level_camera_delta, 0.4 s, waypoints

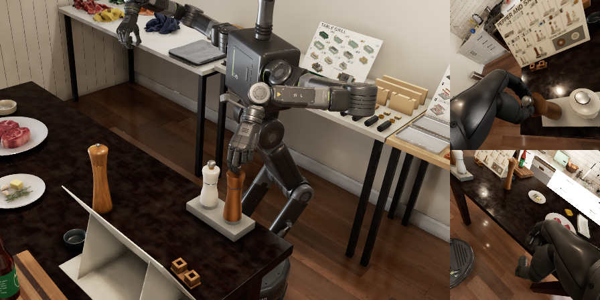R -334 754 2019, 23 97 -11, -41 0 -91, 15, tips 17 26 107, 18 68 107, 6 44 74, -10 40 66, -21 39 60. L 88 819 1255, 0 100 0, 39 0 92, 17, tips 16 -30 124, 24 -62 125, 6 -63 125, -10 -40 59, -21 -40 53. Base. Camera 1056, 3 52 85, 100 -7 0

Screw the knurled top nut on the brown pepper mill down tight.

R501500500500500500501t500500500i500500500m500500500r500500500l500500500 L501499500499546501485t500483495i499508497m500509497r500499498l500499498 B500500500
